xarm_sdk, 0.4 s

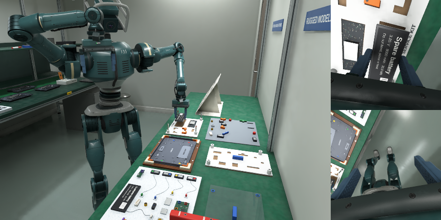R 392 -140 464, 0 0 -100, 0 -100 0, 110. L 118 444 61, 0 1 -100, -70 -72 0, 55. Base. Camera 1384 -361 616, -83 45 -32, 47 88 0
right.set_servo_cartesian([392.4, -140.2, 464.4, -180.0, 0.0, 0.0])
right.set_gripper_position(850)
left.set_servo_cartesian([117.9, 443.6, 60.9, -179.8, 0.2, -44.0])
left.set_gripper_position(427)
base.move(0.0, 0.0, 0.0)

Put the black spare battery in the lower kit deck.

right.set_servo_cartesian([392.2, -140.6, 464.5, -180.0, 0.0, 0.0])
left.set_servo_cartesian([116.7, 442.6, 35.1, -180.1, -0.1, -44.0])
left.set_gripper_position(351)
